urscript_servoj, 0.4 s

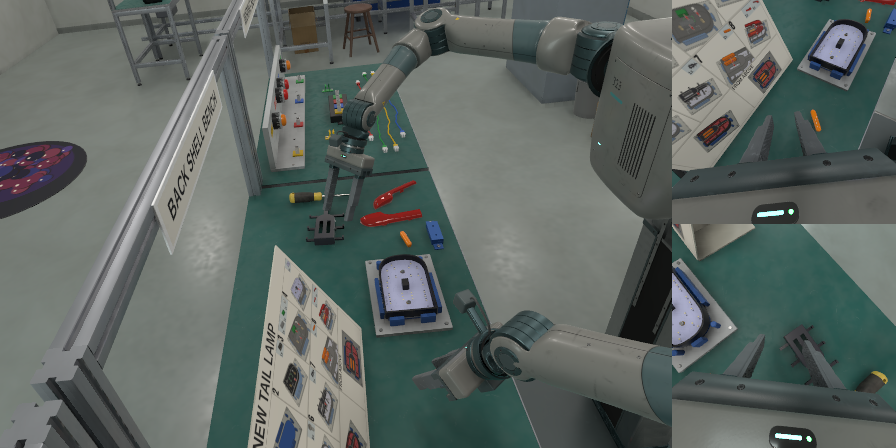R joints 91 51 -111 99 -96 44 8, 684 -262 949, 31 30 -90, 67 -74 -1, 71. L joints 104 69 -130 122 -102 28 2, 549 289 974, 36 -47 -81, -79 -61 0, 40. Torso joints 796. Base. Camera 671 804 1705, 2 -80 -60, -99 5 -10
servoj([1.5839, 0.8858, -1.9395, 1.7196, -1.6704, 0.7713, 0.1319]) # right
rq_move(114) # right
servoj([1.8235, 1.2064, -2.2767, 2.1282, -1.7839, 0.4950, 0.0432]) # left
rq_move(176) # left
set_torso([0.796])
set_base([0.000, 0.000, 0.0000])

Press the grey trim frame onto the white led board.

servoj([1.3715, 0.8955, -1.6430, 1.3959, -1.2461, 0.9304, -0.8487]) # right
servoj([1.8169, 1.2090, -2.2651, 2.1288, -1.7816, 0.5017, 0.0406]) # left
set_torso([0.795])
